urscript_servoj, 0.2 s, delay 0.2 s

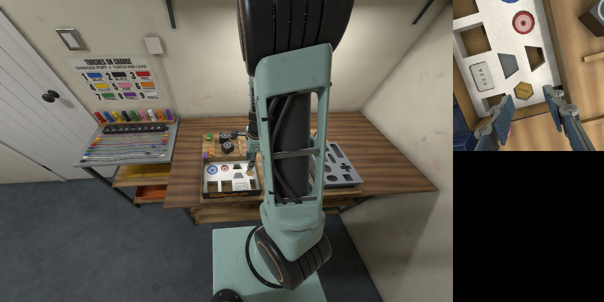R joints -25 24 -31 128 23 34 68, 401 -9 133, 0 1 -100, 100 -2 0, 47. Torso joints 394. Base. Camera -6 129 724, 63 -4 -78, -7 -100 0
servoj([-0.4395, 0.4120, -0.5340, 2.2320, 0.4033, 0.5856, 1.1878])
rq_move(168)
set_torso([0.394])
set_base([0.000, 0.000, 0.0000])

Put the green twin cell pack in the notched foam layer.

servoj([-0.5262, 0.5550, -0.5225, 1.9513, 0.4150, 0.7412, 1.3905])
rq_move(157)
